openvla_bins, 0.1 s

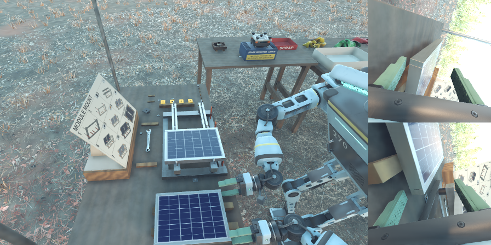R 165 285 835, -96 24 14, -27 -69 -68, 84. L 178 412 698, -96 24 13, -26 -69 -68, 79. Base. Camera 1643, 0 -73 -69

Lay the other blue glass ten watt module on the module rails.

122 130 129 128 128 128 183 122 130 129 128 128 127 183 128 128 128
